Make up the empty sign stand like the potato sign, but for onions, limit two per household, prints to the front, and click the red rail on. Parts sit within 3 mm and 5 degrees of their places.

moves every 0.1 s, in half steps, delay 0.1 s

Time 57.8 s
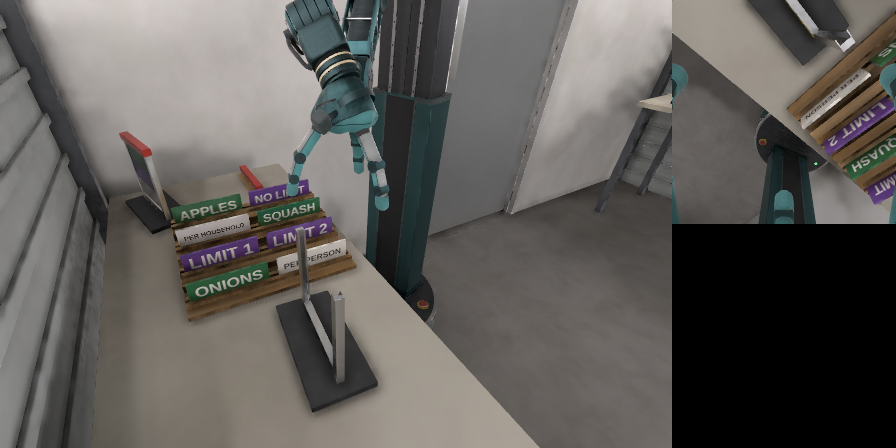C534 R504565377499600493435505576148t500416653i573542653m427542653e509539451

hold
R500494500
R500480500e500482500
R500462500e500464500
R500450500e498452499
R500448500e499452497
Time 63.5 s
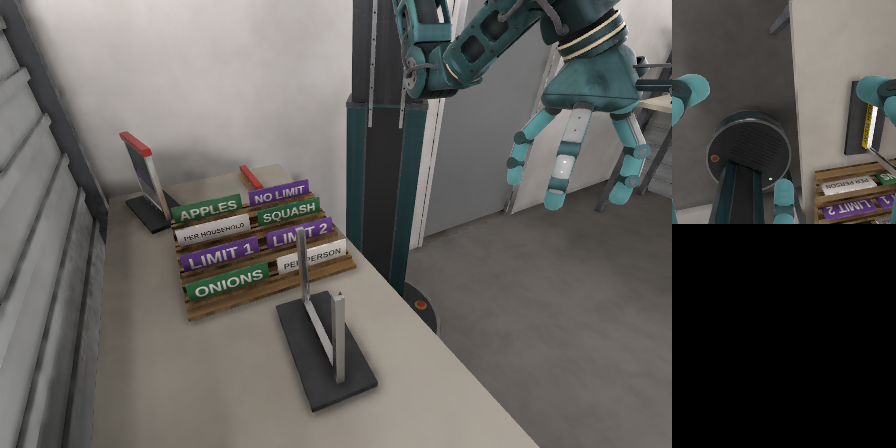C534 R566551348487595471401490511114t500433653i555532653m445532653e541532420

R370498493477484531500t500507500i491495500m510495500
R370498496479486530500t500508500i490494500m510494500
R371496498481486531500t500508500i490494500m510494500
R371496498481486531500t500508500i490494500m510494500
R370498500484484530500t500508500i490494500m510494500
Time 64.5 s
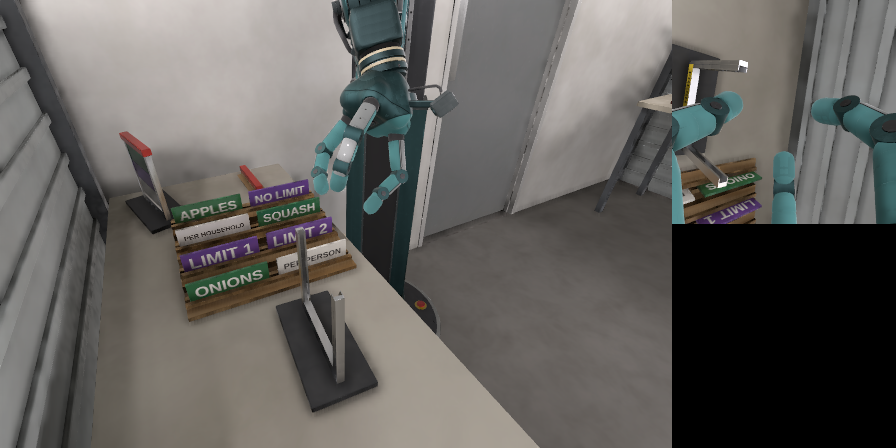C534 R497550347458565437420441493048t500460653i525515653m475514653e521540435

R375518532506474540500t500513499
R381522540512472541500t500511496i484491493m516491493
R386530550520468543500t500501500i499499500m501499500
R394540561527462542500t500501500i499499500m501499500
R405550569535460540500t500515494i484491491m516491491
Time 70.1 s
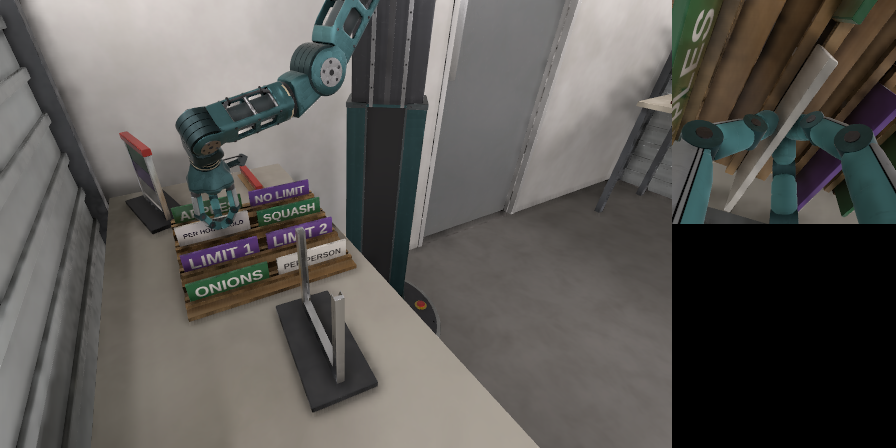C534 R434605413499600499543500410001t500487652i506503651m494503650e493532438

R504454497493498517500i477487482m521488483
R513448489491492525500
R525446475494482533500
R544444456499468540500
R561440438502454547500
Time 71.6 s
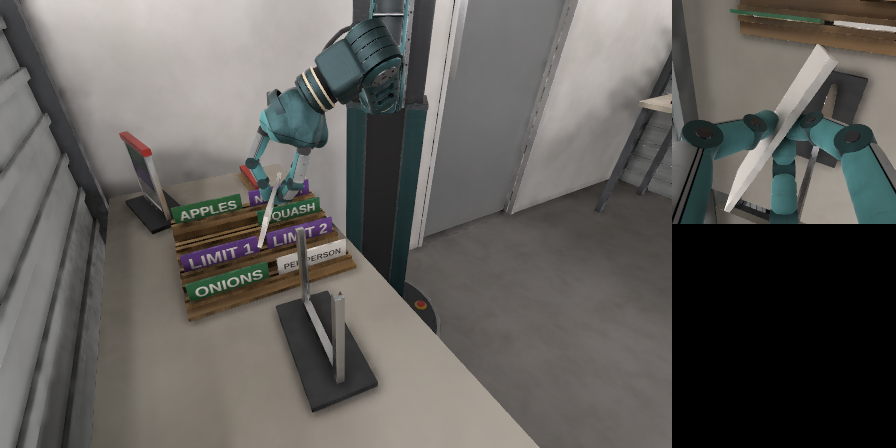C534 R482563366475597497596526512001t500487652i506503651m494503650e525538430

R560478448539458466500
R544492465529470472500
R527502480518482483500
R514508492507490490500
R505510498502496496500
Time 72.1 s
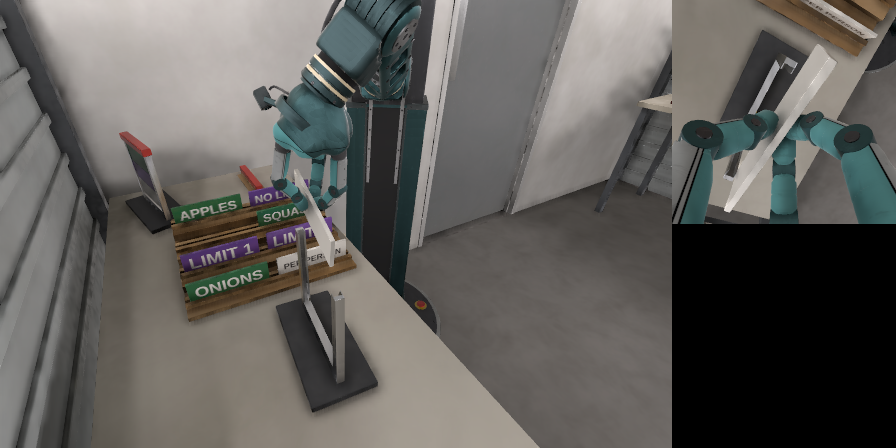C534 R493562358493598516592500538001t500487652i506503651m494503650e523529416

hold
hold
hold
R498506495496500500500
R499510490493500501500
R500516484489500499500
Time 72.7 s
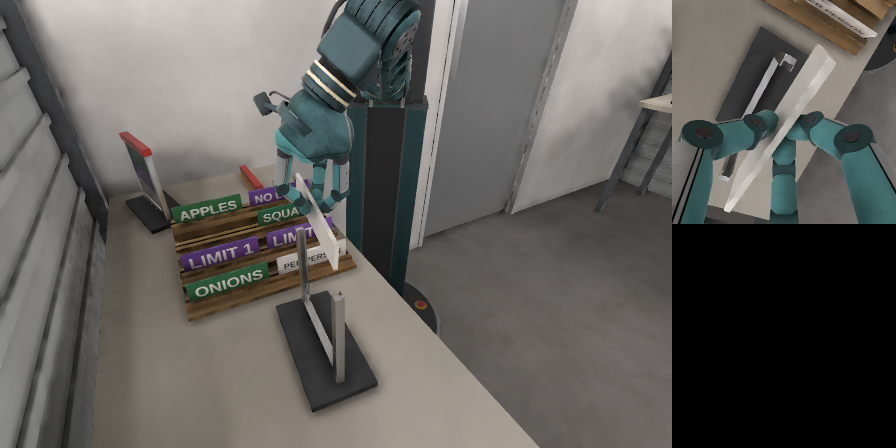C534 R493563357493599514592500539001t500487652i506503651m494503650e523530417

R502520480488500498500
R501520482487500500500
R499516486489502499500
R500514491
R500512496497500501500
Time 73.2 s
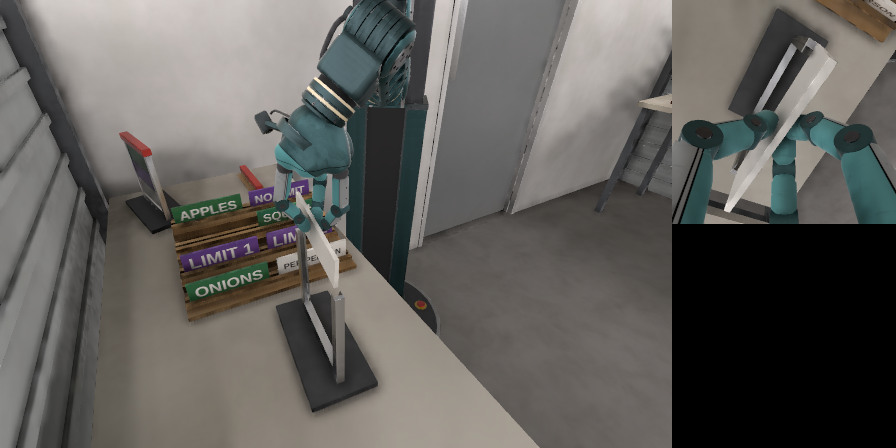C534 R493568353495600505592503538001t500487652i506503651m494503650e523531419

R501512498
R502510496
R503508495
R503504495498500499500
R501506498496500498500
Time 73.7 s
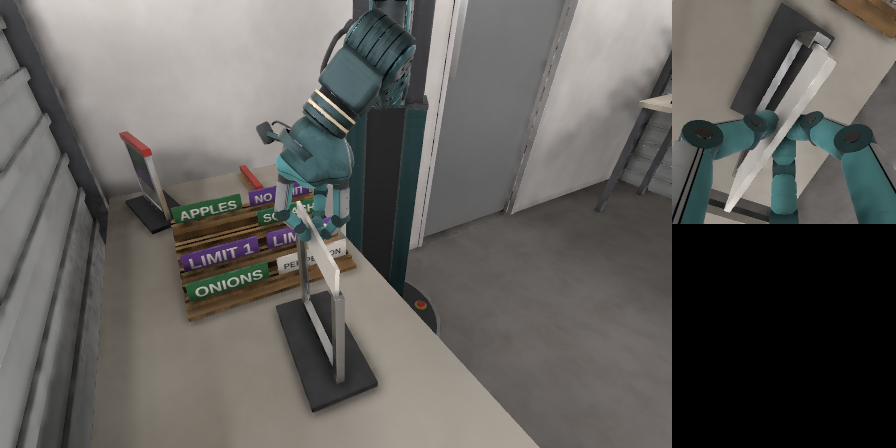C534 R494570352494600505592504538001t500487652i506503651m494503650e523532419

R500510500495500497500
R500514500493500496500
R499516502490500497500
R499516502492500498500
R499516502
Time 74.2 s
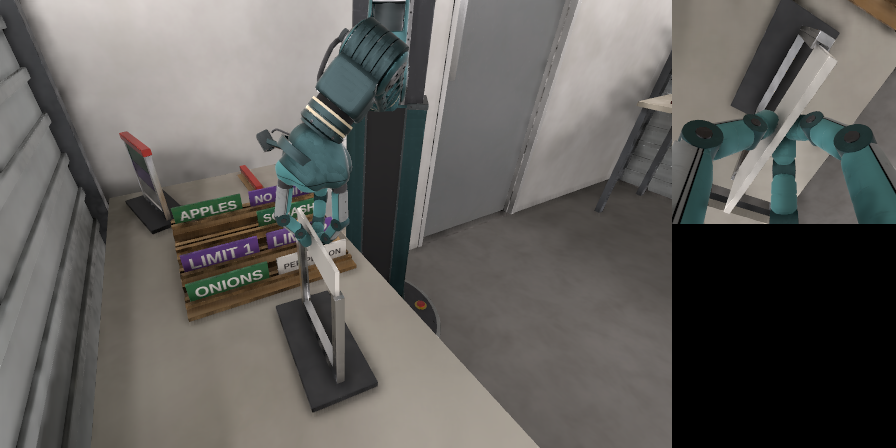C534 R494573352496600499592504538001t500487652i506503651m494503650e523534423

R499514502498500499500
R499510502
hold
hold
hold
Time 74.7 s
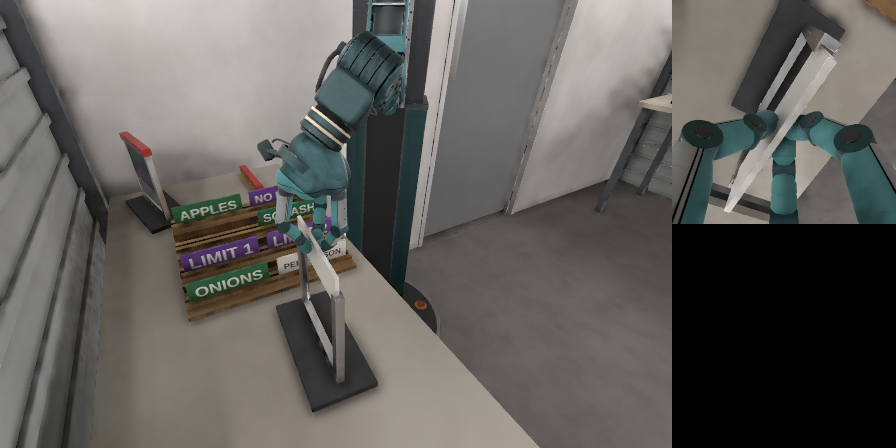C534 R494576353497600497592504538001t500487652i506503651m494503650e523535424

R500502500
R500504500
R500514500
R502526501501500498500
R502544501
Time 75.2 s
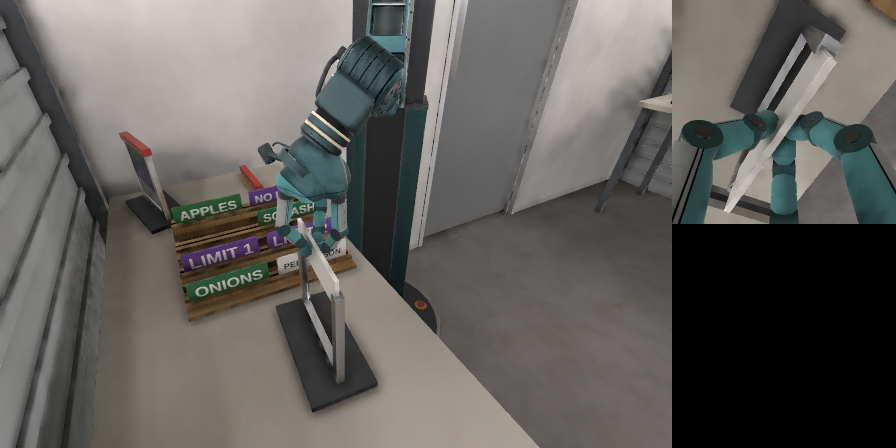C534 R494579353497600498592503538001t500487652i506503651m494503650e523535424

R500556500
R500564500
R500564500
R500564500
R500562500
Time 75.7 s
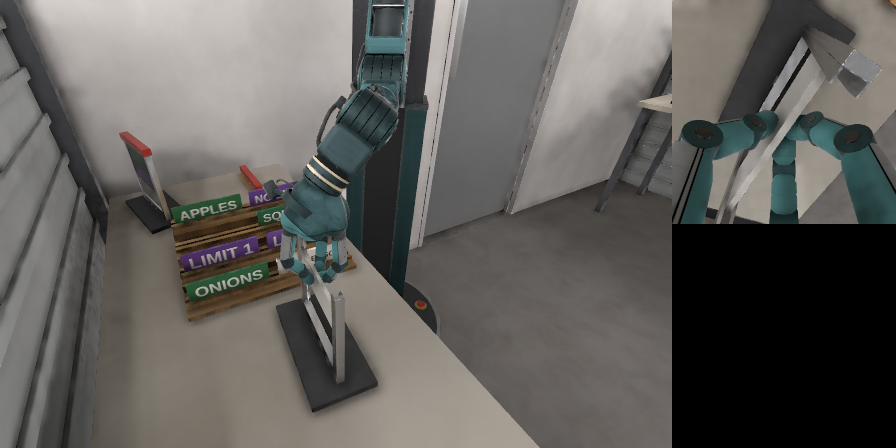C534 R494595353498600498592502538001t500487652i506503651m494503650e523536425

R500562500
R500562500
R500554500
R502540501
R502524501
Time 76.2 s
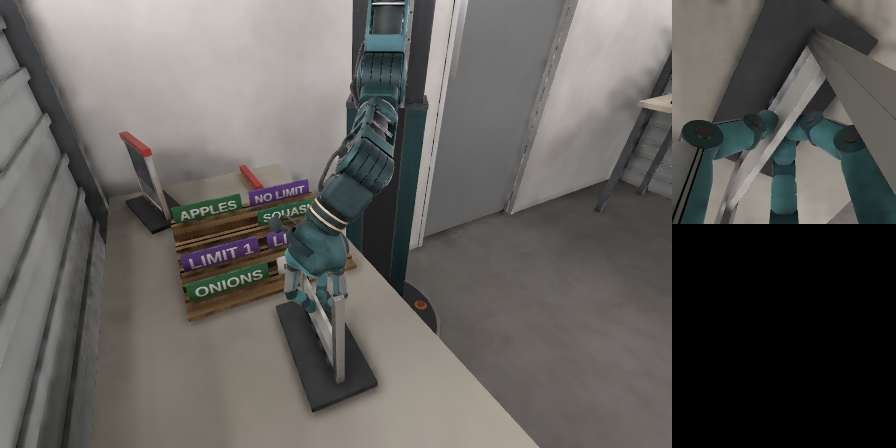C534 R494609353498600498592503538001t500487652i506503651m494503650e523534423

R500512500
hold
hold
Rt500517491i483490488m516491489
Rt500506497i494496496m506497496
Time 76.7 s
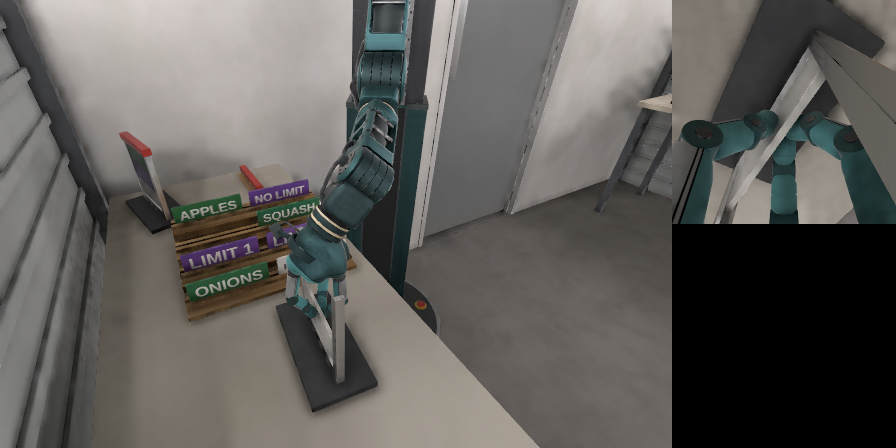C534 R494611353498600498592503538001t500487652i506503651m494503650e523534423

Rt500499500i501500500m499500500
Rt500499500
Rt500499500i501501500m499501500
Rt500499500i502501500m498501500
Rt500495499i507504500m494503500
Rt500489499i514508500m487507501
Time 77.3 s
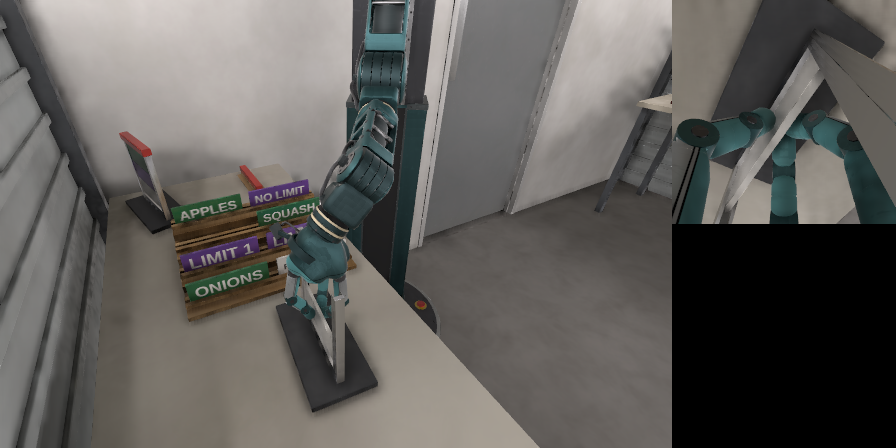C534 R494611353498600498592503538008t500483653i508505651m491505650e523534423

Rt500492500i512507501m489506502
Rt500497500i507504501
Rt500501500m497502501
hold
R500496500
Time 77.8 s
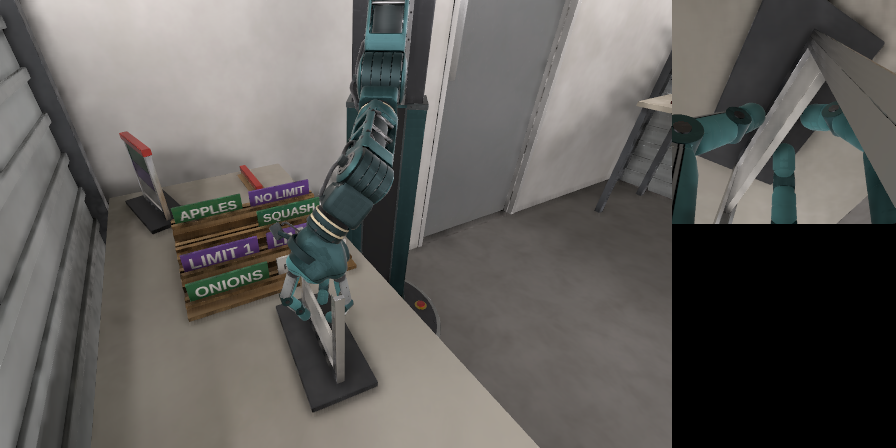C534 R494611353498600498592503538031t500475652i520512652m480512652e523534423

R500488500
R500476500
R499452497
R497428496
R498408499502500501500
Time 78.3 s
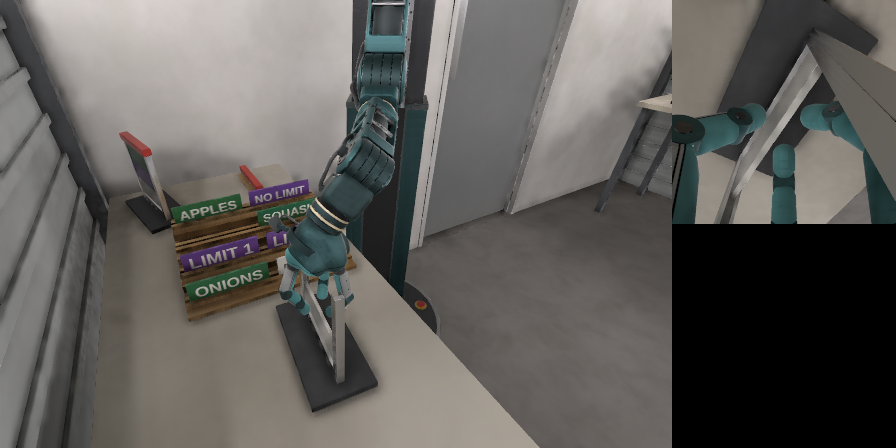C534 R494604352498600498592503538031t500475652i520512652m480512652e523535425

R499394502
R500390504500502500500
R494394511496506500500
R486410526491518500500
R475426546484532500500
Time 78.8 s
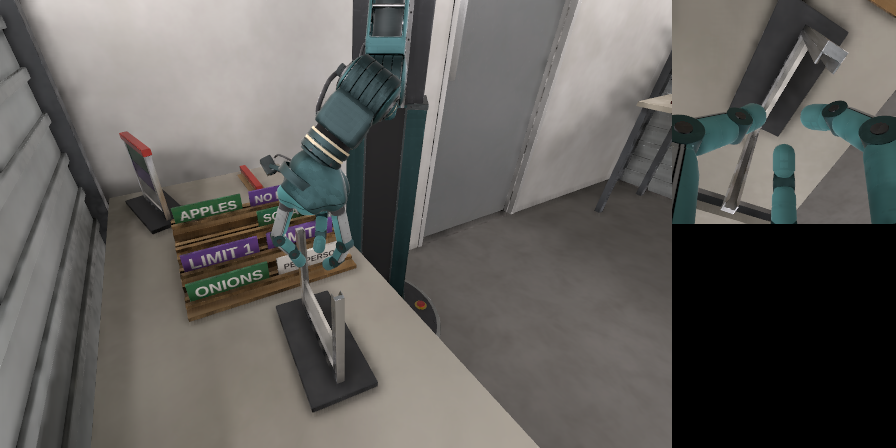C534 R493577354497600496594504535031t500475652i520512652m480512652e523536426

R464452571477548501500
R456478590470560500500
R453510600466568500500
R455534600465572497500
R464556599471572495500
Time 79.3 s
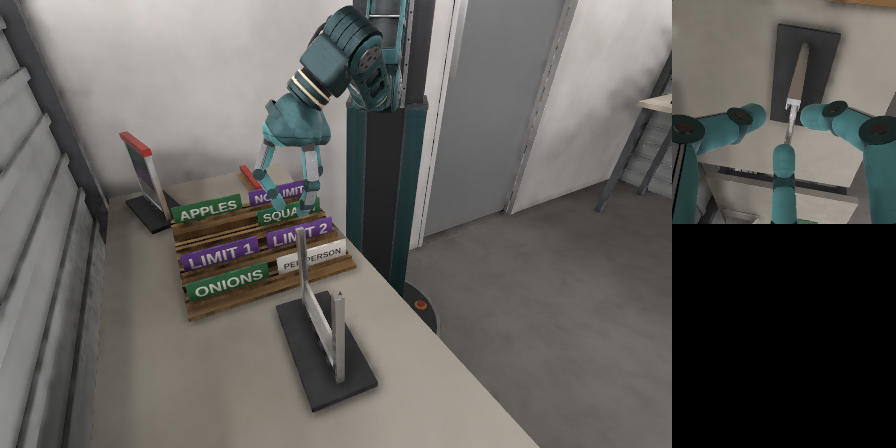C534 R483570374490596474599506485031t500475652i520512652m479512652e524544446

R477568597476572494500
R494576599484572491500
R506576601490572490500
R516572600498566487500
R523568597504560489500
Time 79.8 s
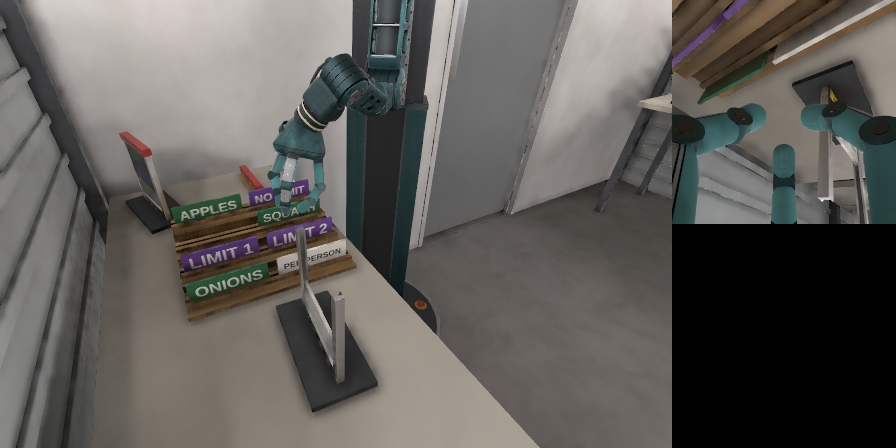C534 R479588400477592468570493429031t500475652i520512652m479512652e531547466

R522558578508548489500
R518548555511534488500
R511534531510518490500
R502522513508508493500
R501510503505502496500
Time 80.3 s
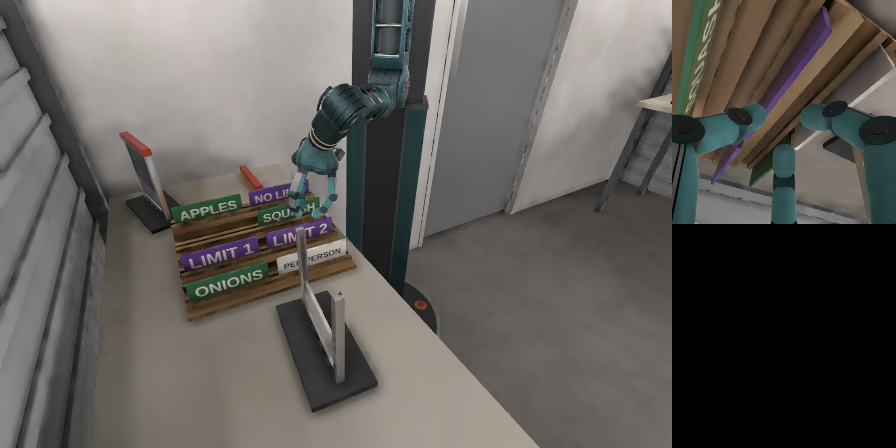C534 R484601416477596482543493410031t500475652i520512652m479512652e532547469

R500504500
hold
hold
R499508497504500497500
R499518497507500495500
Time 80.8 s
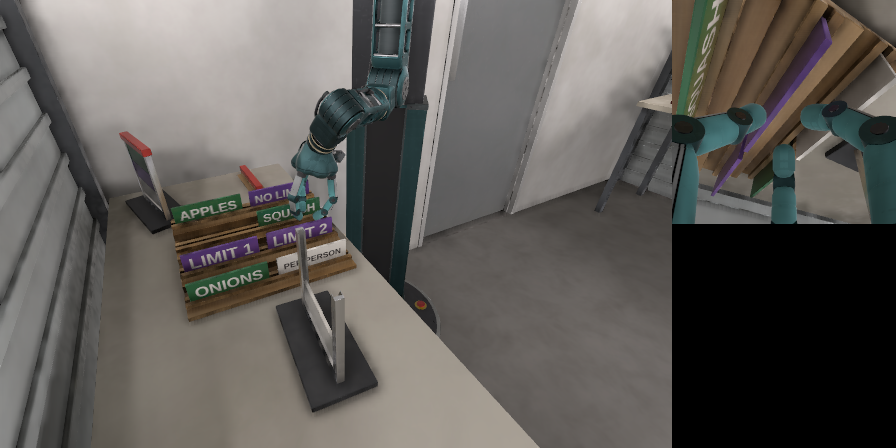C534 R484602416479597484543495410031t500475652i520512652m479512652e532547468

R499530497510500490500
R498538499511500488500
R498538499510500490500
R498532499508500493500
R500522500506500497500
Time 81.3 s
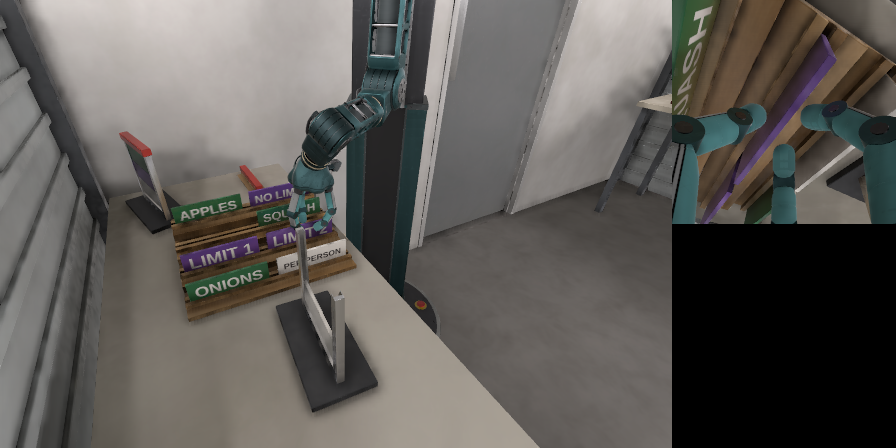C534 R483611416487599493542499409031t500475652i520512652m479512652e528547462

R500514500504500497500
R500506500
hold
hold
Rt500505500i497498500m504498500
hold
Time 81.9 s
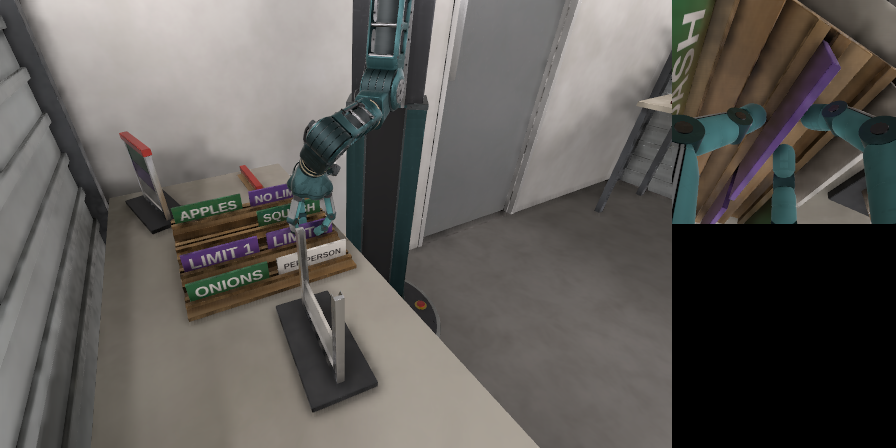C534 R484613416489599495542500409029t500477652i520512652m480511652e528547461

Rt500505500i497498500m504498500
Rt500505500i497498500m504498500
Rt500505500i497498500m504498500
Rt500505500i497498500m504498500
Rt500505500i497498500m504498500
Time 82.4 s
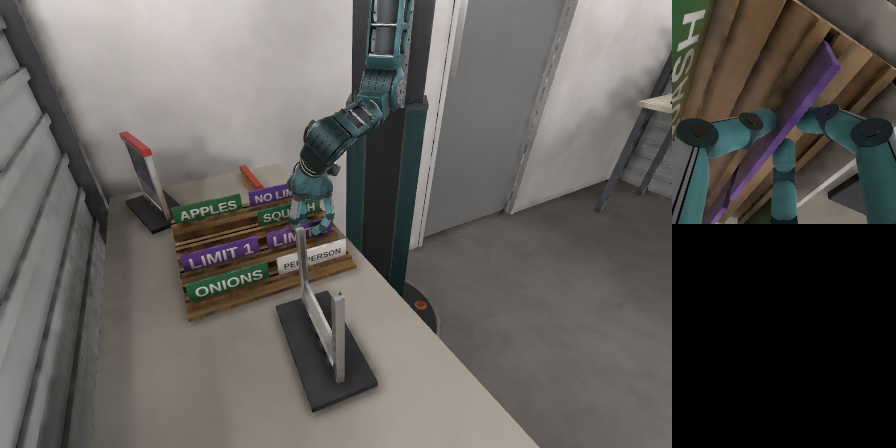C534 R484613416489599495542500409015t500485652i515509652m486508652e528547461

Rt500505500i497498500m504498500
Rt500500499i496498501m505497500
Rt500499499i496498500m505497499
Ri501500500m506497499
Rt500505498i495497497m505497497
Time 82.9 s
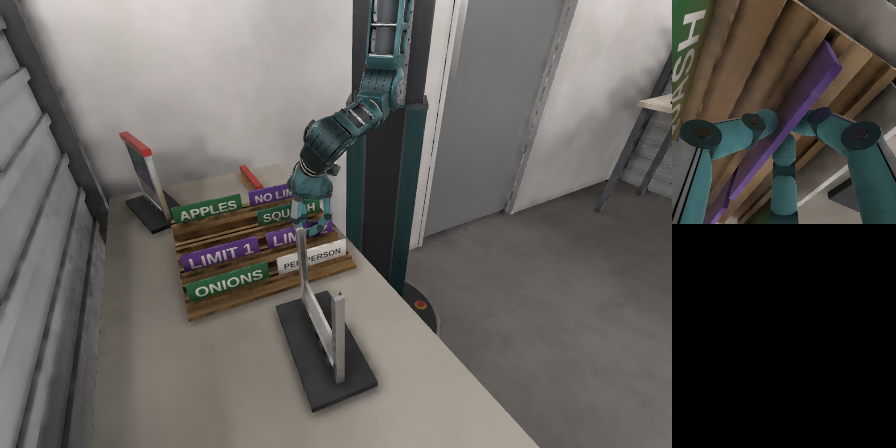C534 R484613416489599495542500409009t500485653i511507653m491505653e528547461

Rt500514494i485492491m514492491
Rt500521488i477487484m522487483
R500496500t500523487i479488485m523486482
R500492500i481489486m521487484
R500482500t500522487i482489486m520487484
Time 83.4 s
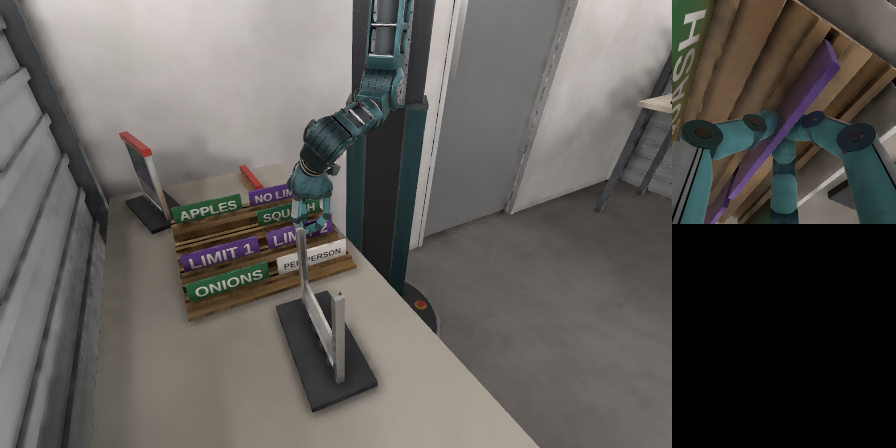C534 R484612416489599495542500409001t500487652i506504650m494503651e528547461

R500470500495500504500i482489486m520487484
R500452496490496510500i482488486m519487484
R503438490483490514500i482488486m519487484
R503426477479480518500i483488487m519486485
R501418460476466519500i483488487m519486485
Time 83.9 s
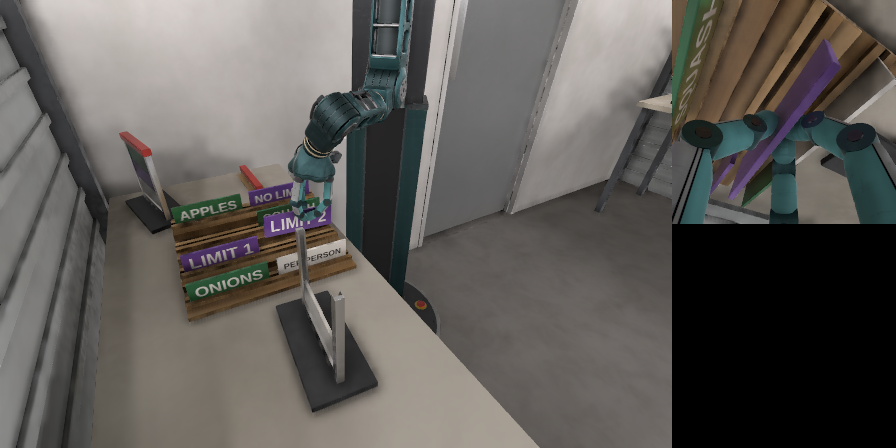C534 R484599413480597483549495413001t500487652i506504650m494503651e531547467

R503410440479450518500i483487487m518486485
R503408424486438517500i483487487m518486485
R506410414494432515500i483487487m518485485
R508412409501428514500i484487487m518485485
R511418408512428511500i484486487m518485485
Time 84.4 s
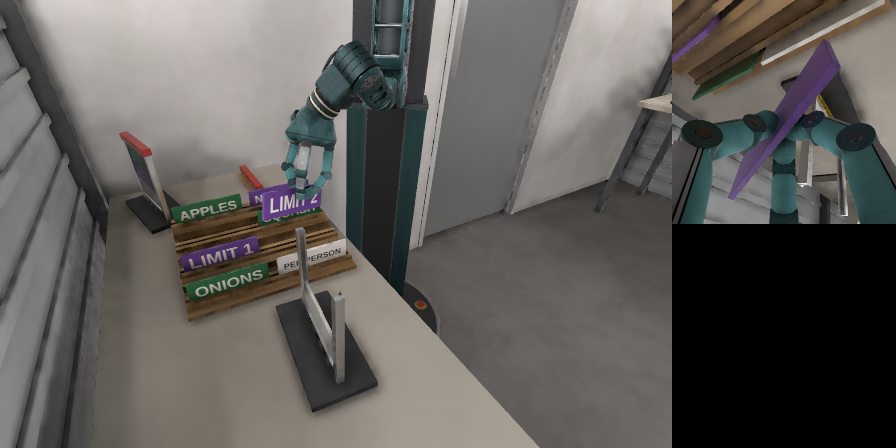C534 R485575393483591463587497452001t500487652i506504650m494503651e530547464

R511428408520430509500i484486487m517485485
R513442409530432507500i484486486m517484485
R516454411537434504500i484486487m517484486
R520466417542438502500t500523486i485486487m517484485
R520476426543442501500i485486487m517484485
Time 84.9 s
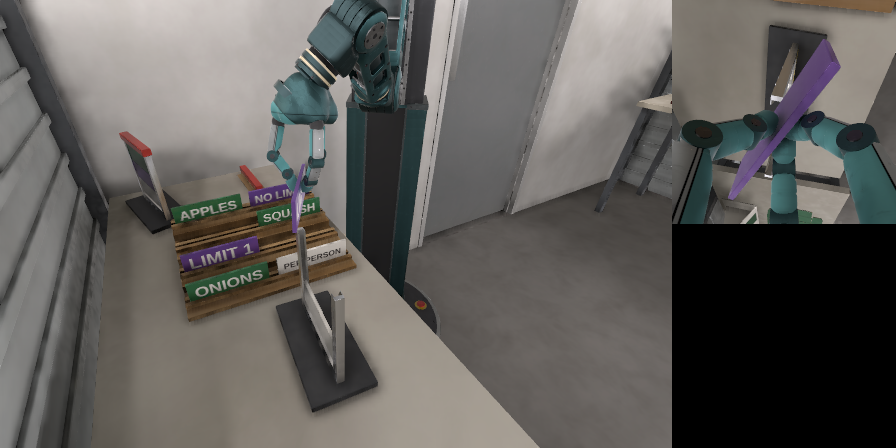C534 R489561371496599484599506511001t500487652i506504650m494503651e523541436

R517488439537452499500i485485487m516484485
R512500457528466499500i485485487m516484486
R508510477516480500500i485485487m516484486
R503514490507490499500i485485487m516484486
R501510498i486485487m515484486
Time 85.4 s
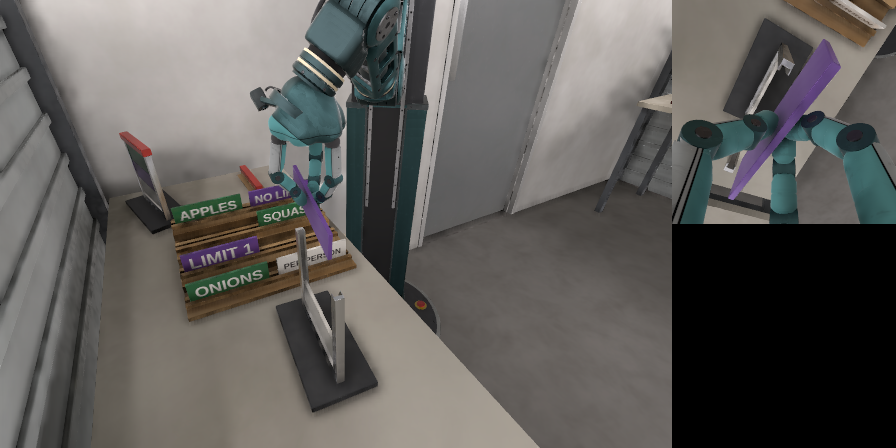C534 R492562361498600506592500538001t500487652i506504650m494503651e522534422

Ri486485488m515484486
Ri486485488m515483487
R500500500i486485488m515483487
Ri486485488m515483487
R500504496497500501500i487485488m514483487
R502508488494500499500t500524485i487485488m514483486
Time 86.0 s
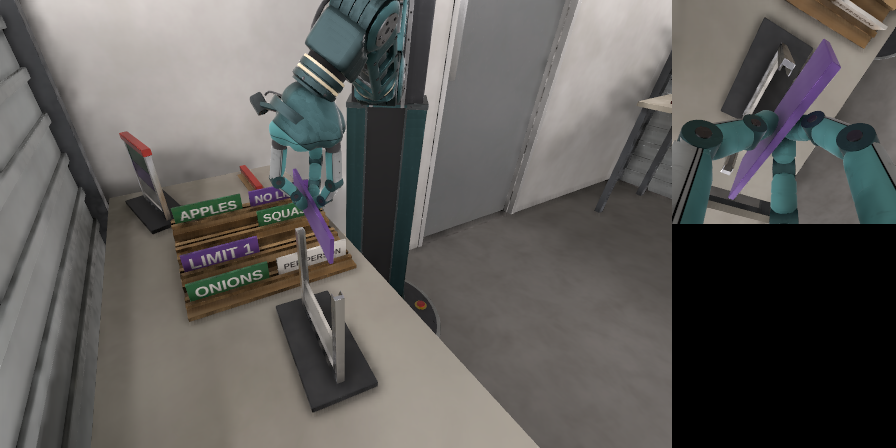C534 R492562361498600505592500539001t500487652i506504650m494503651e522534423

R504514480489500499500i487485488m514483487
R506520469488500498500i487485488m514483487
R506522467488500498500i487485488m513483487
R506516472488500498500i488485488m513483487
R503514481491500500500i488485489m513483487
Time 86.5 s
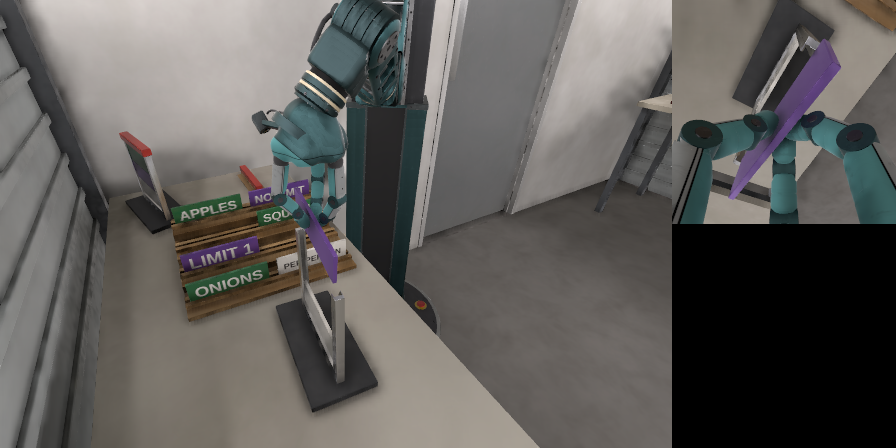C534 R494567353500600495592502539001t500487652i506504650m494503651e522534423

R502514492i488484489m513483488
R501512498i488484489m513483488
R501510498i488484489m512483488
R500508496i489484489m512483488
R501506494498500499500i489484489m512482488
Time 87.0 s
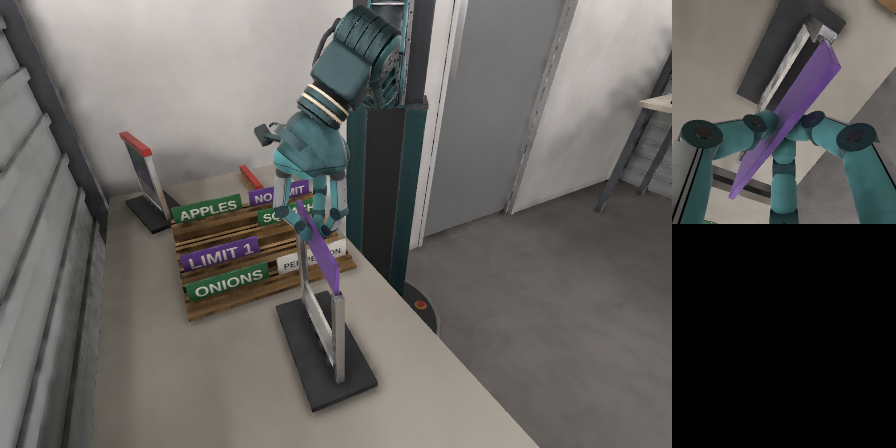C534 R494570352499600493592503538001t500487652i506504650m494503651e523535424

R503506495496500498500i489484490m512482488
R503508499495500497500i489484489m511482488
R501512498492500498500i489484490m511482489
R500516500492500498500i490484490m511482489
R500518500493500496500i490484490m511482489
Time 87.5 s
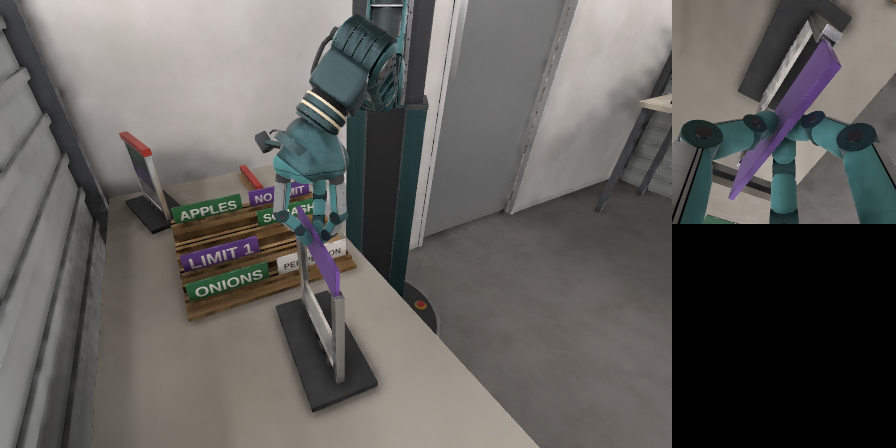C534 R494572352501599489592504538001t500487652i506504650m494503651e523536427

R500518500495500497500t500521488i480488484m522487482
R500516500496500498500
R500512500
R500508500
hold
